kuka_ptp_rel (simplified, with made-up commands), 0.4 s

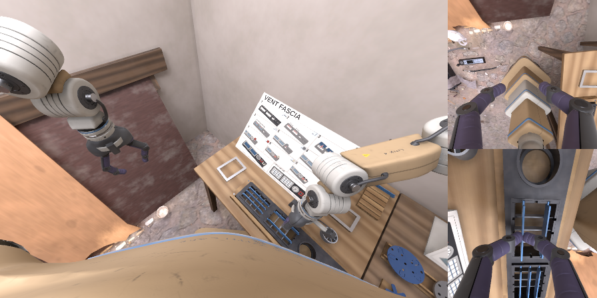R joints 79 30 -118 130 -66 -27 50, 206 -213 63, -4 4 -100, -71 70 5, 0, tips 0 -7 145, 0 7 146. L joints 111 50 -103 133 -84 12 -55, 294 298 248, 0 0 -100, 67 -74 0, 50, tips 0 34 146, 0 -33 147. Torso joints 607. Base. Camera 89 7 646, 58 4 -81, 8 -100 0

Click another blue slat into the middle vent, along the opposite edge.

R: PTP_REL {A1 -2.10, A2 -0.08, A3 -0.50, A4 -2.45, A5 1.38, A6 -1.28, A7 -3.04}
R: SET_thumb({thumb_x 0.0, thumb_y 8.8, thumb_z -6.2})
R: SET_index({index_x 0.0, index_y -12.6, index_z -11.1})
L: GRIP(50.1)
